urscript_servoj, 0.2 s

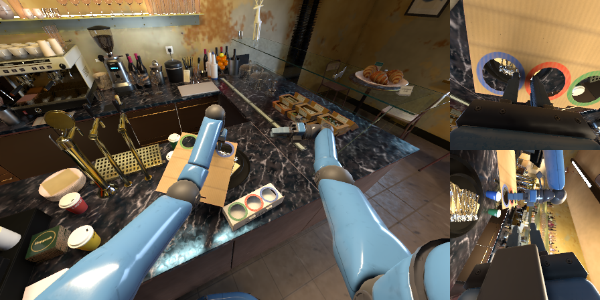R joints 26 61 30 87 -109 155, 693 -280 1256, 12 99 -6, -40 10 91, 23. L joints -22 56 60 -6 -103 2, 717 -9 1170, 25 2 -97, 28 95 9, 27. Torso joints 785. Base. Head -5 43. Camera 113 -6 1716, 72 -6 -69, -8 -100 0
servoj([0.4543, 1.0603, 0.5173, 1.5128, -1.9048, 2.7114]) # right
rq_move(193) # right
servoj([-0.3766, 0.9828, 1.0476, -0.1113, -1.7952, 0.0380]) # left
rq_move(182) # left
set_torso([0.785])
set_base([0.000, 0.000, 0.0000])
set_head([-0.0801, 0.7589])

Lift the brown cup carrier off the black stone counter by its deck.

servoj([0.4558, 1.0596, 0.5178, 1.5136, -1.9062, 2.7112]) # right
servoj([-0.4027, 0.9961, 1.0614, -0.1157, -1.7874, 0.0456]) # left
rq_move(194) # left
set_base([0.000, 0.000, -0.0002])
